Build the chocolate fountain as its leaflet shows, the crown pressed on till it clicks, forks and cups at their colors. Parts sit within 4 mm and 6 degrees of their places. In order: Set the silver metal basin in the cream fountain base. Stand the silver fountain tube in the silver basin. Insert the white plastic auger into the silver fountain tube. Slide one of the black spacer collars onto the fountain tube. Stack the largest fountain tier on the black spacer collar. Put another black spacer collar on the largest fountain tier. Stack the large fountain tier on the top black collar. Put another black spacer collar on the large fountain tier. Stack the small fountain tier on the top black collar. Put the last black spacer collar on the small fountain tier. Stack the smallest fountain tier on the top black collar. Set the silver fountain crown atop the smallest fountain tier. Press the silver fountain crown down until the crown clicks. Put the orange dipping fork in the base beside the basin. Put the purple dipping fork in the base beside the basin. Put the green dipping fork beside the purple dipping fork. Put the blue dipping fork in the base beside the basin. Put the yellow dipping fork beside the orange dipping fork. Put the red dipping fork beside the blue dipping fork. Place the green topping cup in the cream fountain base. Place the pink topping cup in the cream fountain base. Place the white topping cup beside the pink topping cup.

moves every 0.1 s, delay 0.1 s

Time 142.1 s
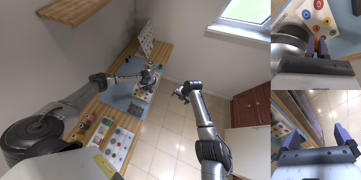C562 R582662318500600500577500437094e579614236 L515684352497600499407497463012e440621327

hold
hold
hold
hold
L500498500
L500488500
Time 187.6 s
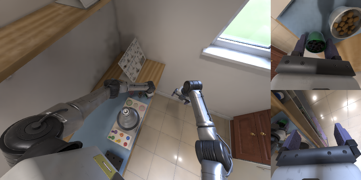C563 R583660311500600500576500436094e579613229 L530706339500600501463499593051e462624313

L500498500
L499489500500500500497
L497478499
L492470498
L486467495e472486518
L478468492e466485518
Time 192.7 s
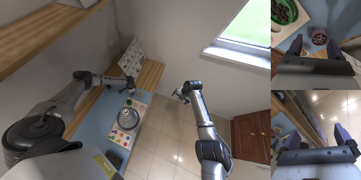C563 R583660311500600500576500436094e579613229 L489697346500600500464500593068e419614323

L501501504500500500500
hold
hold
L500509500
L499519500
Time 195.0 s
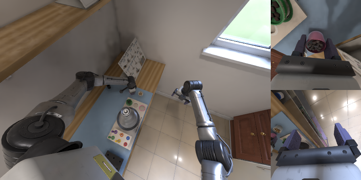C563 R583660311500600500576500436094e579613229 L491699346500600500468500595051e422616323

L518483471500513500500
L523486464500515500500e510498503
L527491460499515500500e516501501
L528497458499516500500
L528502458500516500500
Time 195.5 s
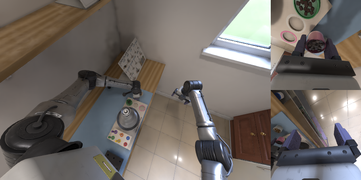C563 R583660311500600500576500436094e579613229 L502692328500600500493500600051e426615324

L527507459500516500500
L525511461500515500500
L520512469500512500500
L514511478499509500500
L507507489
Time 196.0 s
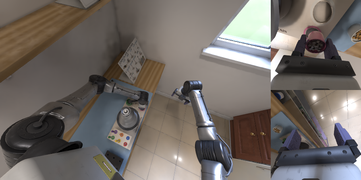C563 R583660311500600500576500436094e579613230 L515697309500600500519500598051e438621320

hold
hold
hold
L499507501
L499514501
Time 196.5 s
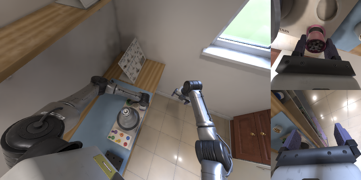C563 R583660311500600500576500436094e579613229 L516699307500600500521500598051e441623319

L499516500
L500513500
L500507500
hold
hold
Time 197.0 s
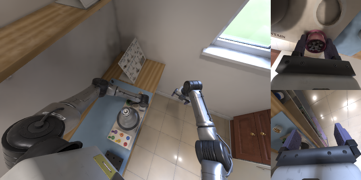C563 R583660311500600500576500436094e579613229 L516705307500600499521500598051e442625317

L500500500501500500517
hold
hold
hold
hold
hold
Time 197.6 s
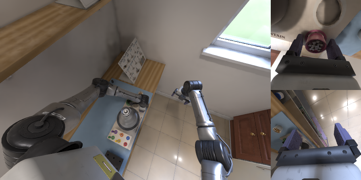C563 R583660311500600500576500436094e579613229 L516705307500600500521500598068e442625317

L500494500
L500484501e498491508
L500478502
L500477503
L500481505
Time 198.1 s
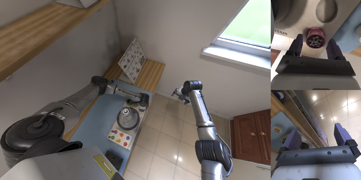C563 R583660311500600500576500436094e579613229 L516699308500600501521499598068e441622319

L499486511
L498491519
L498496526
L497501534
L497505541
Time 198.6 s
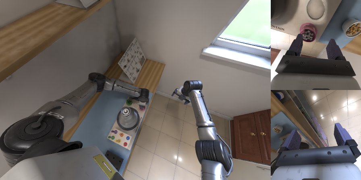C563 R583660311500600500576500436094e579613229 L515693315500600500521500598068e439618322

L496508545
L496510545
L497509539
L498506531
L498503520
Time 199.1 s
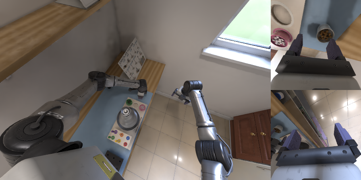C563 R583660311500600500576500436094e579613229 L513697338500600500521500598068e440616323

hold
L500500501
hold
hold
L500510500
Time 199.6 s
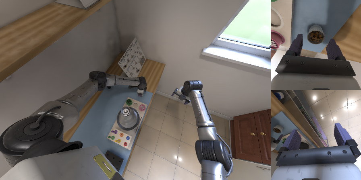C563 R583660311500600500576500436094e579613229 L513697343500600500521500598068e441616323

L500519500
L500522499
L500518500
L500510500
L500503500
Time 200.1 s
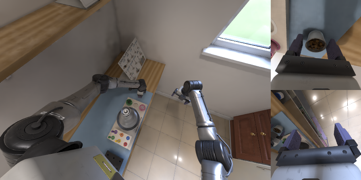C563 R583660311500600500576500436094e579613229 L513706343500600500521500598068e445620321

hold
hold
L500500500500500500481
hold
hold
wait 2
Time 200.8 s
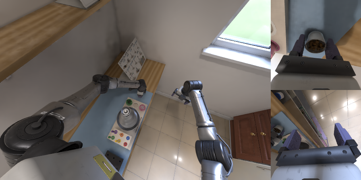C563 R583660311500600500576500436094e579613229 L513706343500600500521500598052e445620320

hold
L500499500
L500491499500501500500e497492505
L499482498
L497476495500502500500
L494477488500504500500
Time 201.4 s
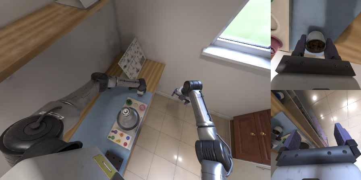C563 R583660311500600500576500436094e579613229 L512701342500600501522499597051e443618322

L492480480500505500500
L489483474499505500500
L487489469499505500500
L485496465500506501500
L485504463500506500500
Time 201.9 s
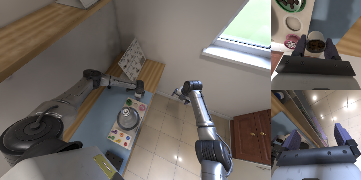C563 R583660311500600500576500436094e579613229 L507693329500600500531500595051e433614325

L485510464499506500500
L488513471499505500500
L492513479500504500500
L496508489500503500500
L498503497
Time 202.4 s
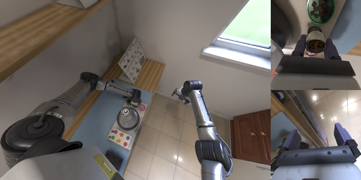C563 R583660311500600500576500436094e579613229 L501698314500600500540500592051e427617322

hold
L500500501
L500501500
L500507500
L500513500e506503499
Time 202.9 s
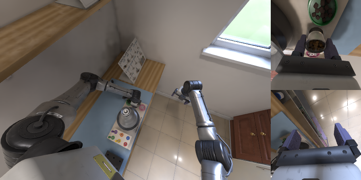C563 R583660311500600500576500436094e579613229 L500699314500600500541500591051e427618322

L500515500
L501513500
L500508500
hold
hold
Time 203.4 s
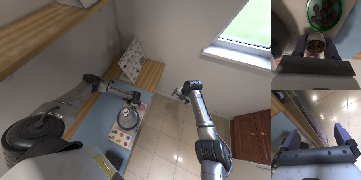C563 R583660311500600500576500436094e579613229 L500705314500600500541500591051e429620321

L500500500500500500517
hold
hold
hold
hold
hold
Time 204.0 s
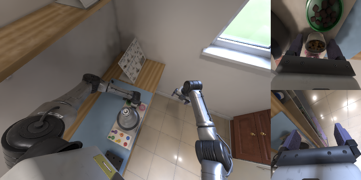C563 R583660311500600500576500436094e579613229 L500705314500600500541500591068e429620321

L500498500
L500488500
L500477501
L502475503
L506477505
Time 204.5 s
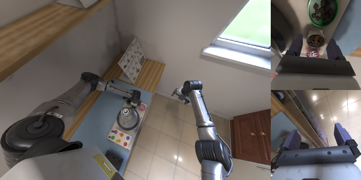C563 R583660311500600500576500436094e579613229 L500699314500600500541500591068e427618322

L510475511
L513470518
L511467525
L505467528
L497471528
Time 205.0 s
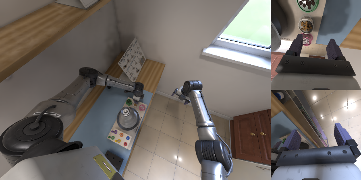C563 R583660311500600500576500436094e579613229 L506683323500600500541500591068e428611326

L490475526
L481481524
L475485521
L473491515
L476495508
